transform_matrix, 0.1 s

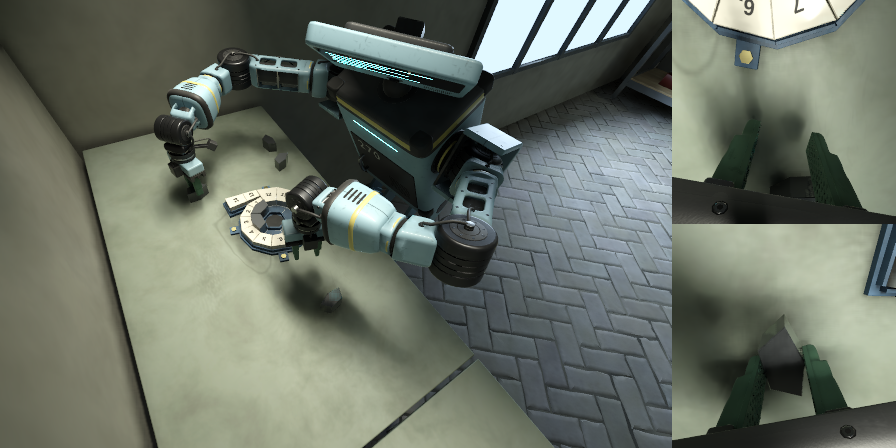R 578 -333 42, 1 1 -100, -12 99 1, 33. L 470 95 87, 0 -1 -100, -91 42 -1, 42. Base. Camera 746 449 768, -46 -43 -78, -75 65 8
right matrix: -0.993 -0.120 0.005 0.578 -0.120 0.993 0.006 -0.333 -0.006 0.005 -1.000 0.042; gripper: 0.033
left matrix: -0.423 -0.906 0.002 0.470 -0.906 0.423 -0.013 0.095 0.011 -0.007 -1.000 0.087; gripper: 0.042
base: 0.000 0.000 0.000

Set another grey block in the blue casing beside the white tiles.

right matrix: -0.989 -0.146 0.005 0.576 -0.146 0.989 0.006 -0.330 -0.006 0.006 -1.000 0.059; gripper: 0.000
